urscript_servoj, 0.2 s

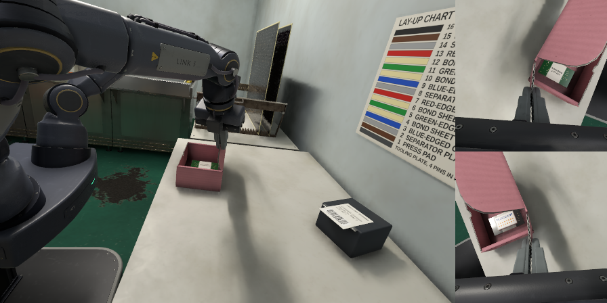R joints 18 42 56 84 -41 61 -23, 545 -49 170, 20 40 -89, 90 -44 1, 2. L joints 34 42 56 69 -31 76 -59, 579 218 170, 14 -42 -90, -96 -28 -1, 2. Torso joints 345. Base. Camera 446 -640 392, 18 91 -37, 98 -14 14
servoj([0.3181, 0.7261, 0.9734, 1.4684, -0.7085, 1.0724, -0.3982]) # right
rq_move(250) # right
servoj([0.5926, 0.7405, 0.9726, 1.2069, -0.5448, 1.3197, -1.0295]) # left
rq_move(250) # left
set_torso([0.345])
set_base([0.000, 0.000, 0.0000])

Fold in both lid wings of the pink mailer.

servoj([0.2439, 0.6212, 0.8703, 1.5899, -0.7572, 0.9408, -0.0664]) # right
rq_move(247) # right
servoj([0.6297, 0.6314, 0.9372, 1.3745, -0.5274, 1.1403, -0.7981]) # left
rq_move(247) # left
set_base([0.000, 0.000, -0.0001])
